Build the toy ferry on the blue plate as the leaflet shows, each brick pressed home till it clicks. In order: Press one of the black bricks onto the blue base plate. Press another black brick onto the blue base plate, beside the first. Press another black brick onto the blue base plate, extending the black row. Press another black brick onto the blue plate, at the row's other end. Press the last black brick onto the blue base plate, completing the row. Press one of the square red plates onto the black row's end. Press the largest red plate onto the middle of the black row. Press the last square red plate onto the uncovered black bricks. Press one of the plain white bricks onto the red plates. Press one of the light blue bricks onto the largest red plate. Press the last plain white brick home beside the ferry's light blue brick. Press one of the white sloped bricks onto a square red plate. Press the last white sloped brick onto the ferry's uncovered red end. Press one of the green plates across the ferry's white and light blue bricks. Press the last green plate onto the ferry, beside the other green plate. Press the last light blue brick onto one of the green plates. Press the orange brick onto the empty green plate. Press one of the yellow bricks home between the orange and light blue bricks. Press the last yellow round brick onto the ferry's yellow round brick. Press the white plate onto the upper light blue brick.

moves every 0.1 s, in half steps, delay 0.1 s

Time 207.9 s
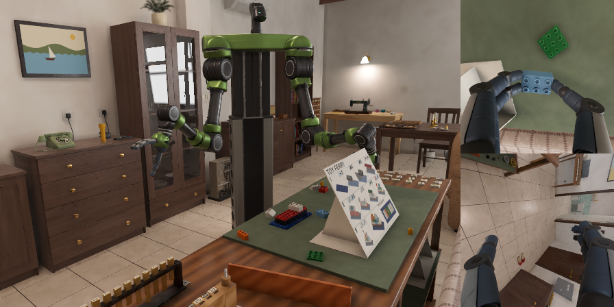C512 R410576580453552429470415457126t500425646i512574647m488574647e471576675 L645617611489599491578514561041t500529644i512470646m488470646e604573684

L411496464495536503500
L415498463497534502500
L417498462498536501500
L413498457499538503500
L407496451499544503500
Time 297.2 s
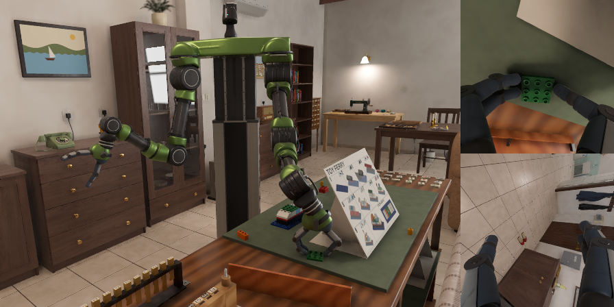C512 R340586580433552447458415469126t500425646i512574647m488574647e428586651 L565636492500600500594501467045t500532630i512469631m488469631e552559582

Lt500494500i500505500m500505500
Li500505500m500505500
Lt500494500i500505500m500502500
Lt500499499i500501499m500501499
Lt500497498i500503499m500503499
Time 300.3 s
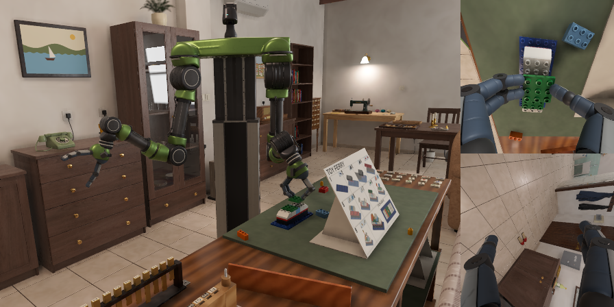C512 R340586580433552447458415469126t500425646i512574647m488574647e428586651 L564618570501600500575499434035t500526630i512474631m488474631e555587664

hold
hold
hold
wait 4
L501504502499500498500
L504510502497500495500
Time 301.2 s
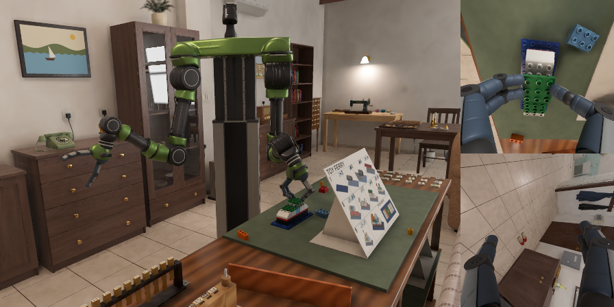C512 R340586580433552447458415469126t500425646i512574647m488574647e428586651 L564618570501600500575500434035t500526630i512474631m488474631e555587664

L502514503
L501514502497502499500
L500512500
L501510497
hold
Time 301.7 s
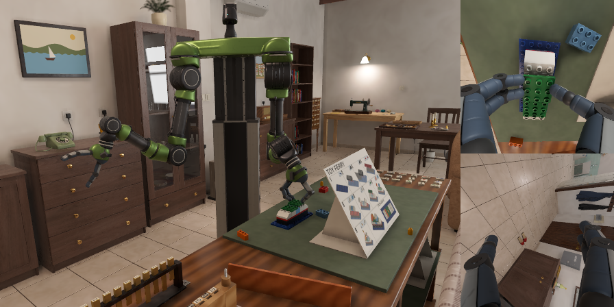C512 R340586580433552447458415469126t500425646i512574647m488574647e428586651 L564621570502600499575498434035t500526630i512474631m488474631e556587666

L498504501
L497502502
L496502505
L498502504
L501502502
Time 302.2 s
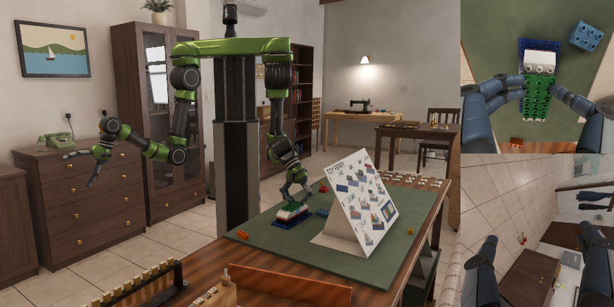C512 R340586580433552447458415469126t500425646i512574647m488574647e428586651 L564622570502600499575498434035t500527630i512474631m488474631e556587666

L504508502
L504514502
L502520503
L502524503
L502530503
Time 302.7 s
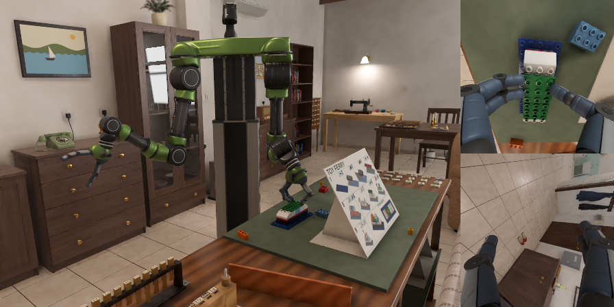C512 R340586580433552447458415469126t500425646i512574647m488574647e428586651 L564623570502600498575497434035t500527629i512474630m488474630e556587667

L502534503
L502540503
L502544503
L503542505
hold
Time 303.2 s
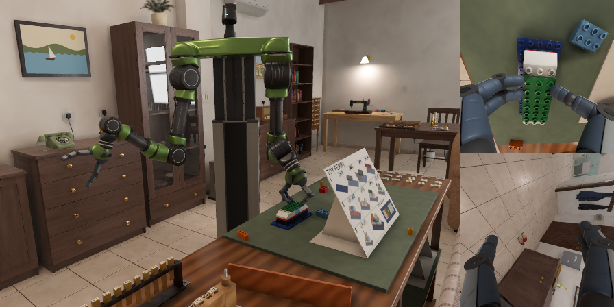C512 R340586581433552447458415469126t500425646i512574647m488574647e428586651 L564624570503600497575496434036t500527627i512473629m488474629e556587667

hold
L502518503
L504500502t500497501i500503501m500503501
L504496502t500499500i500501500m500501500
Lt500501499i500499499m500499499
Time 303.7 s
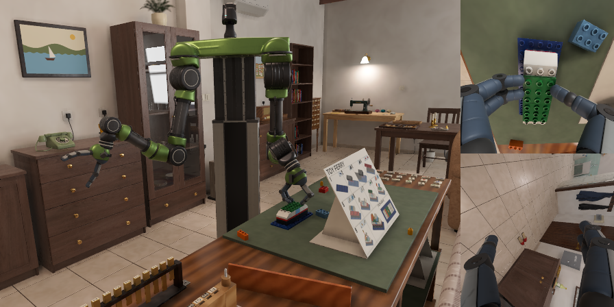C512 R340586580433552447458415469126t500425646i512574647m488574647e428586651 L564623570503600498575497434036t500527628i512474630m488474629e556587667

Lt500503499i500498499m500498499
Lt500504501i500497500m500497500
L501498502t500505504i500495503m500495503
Lt500505504i500495504m500495504
Lt500504504i500495504m500495504
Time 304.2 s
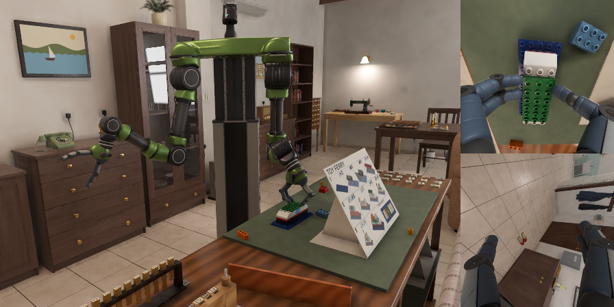C512 R340586580433552447458415469126t500425646i512574647m488574647e428586651 L564623570502600499575498434046t500532630i512469631m488469631e556587667

Lt500503503
hold
Li500499501m500499501
hold
L501498502
L501486502
L501474502
L501464502
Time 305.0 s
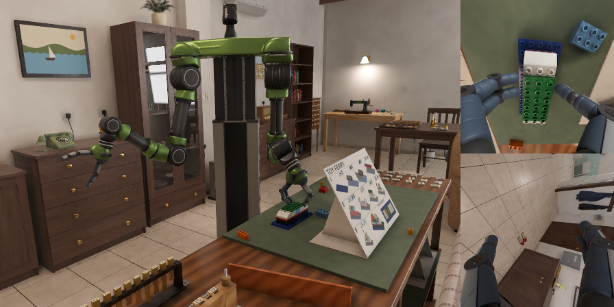C512 R340586580433552447458415469126t500425646i512574647m488574647e428586651 L564623570502600499575498434052t500535633i512465634m488465634e556587667

L501466502
L501476502
L501488502
hold
hold
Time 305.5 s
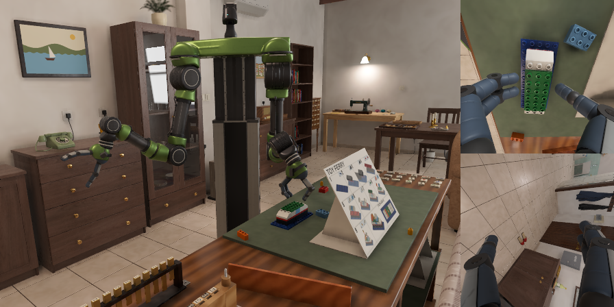C512 R340586580433552447458415469126t500425646i512574647m488574647e428586651 L564617570502600499575498434052t500535633i512465634m488465634e556587665

hold
Lt500502502i500498502m500498502
Lt500512508i500490508m500490508
Lt500526513i500476513m500476513
Lt500534511i500467511m500467511
Lt500529505i500471505m500471505
Lt500516500
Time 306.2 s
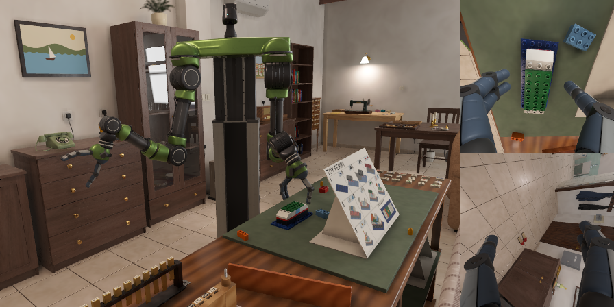C512 R340586580433552447458415469126t500425646i512574647m488574647e428586651 L564617570502600499575498434110t500565646i512437647m488437647e556587665

Lt500506499
hold
hold
L503494486496492505500
L505490472491484508500t500496500i500504500m500504500
L506488462491478511500t500488500i500512500m500512500
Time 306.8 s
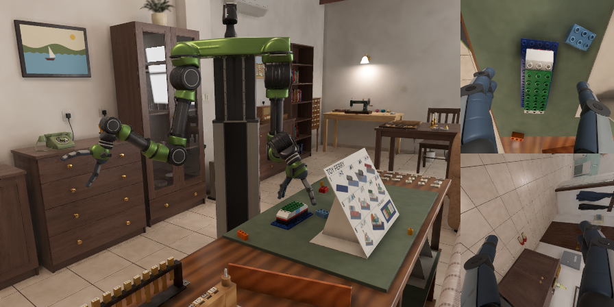C512 R340586580433552447458415469126t500425646i512574647m488574647e428586651 L564617569501600498576498435126t500575646i512426647m488426647e555588663

L505490465491478511500m500512500
L503492476t500489499i500511499m500511499
Lt500489500i500511500m500511500
Lt500489500i500511500m500511500
Lt500488500i500512500m500512500
